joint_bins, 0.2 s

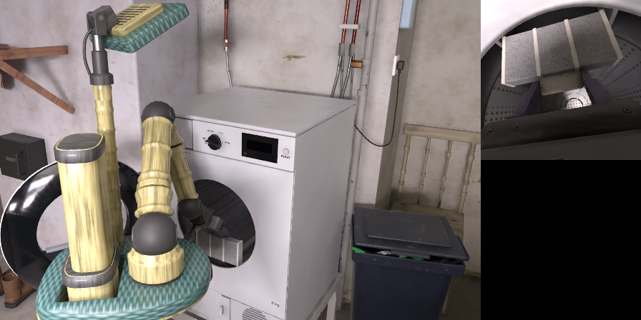R joints -91 49 -23 140 6 -46 -154, 263 409 735, 46 53 -71, -76 65 -1, 69. Torso joints 553. Camera 122 -965 1499, 15 93 -33, 99 -15 2

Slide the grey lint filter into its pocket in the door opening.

130 144 132 124 130 118 132 142 128
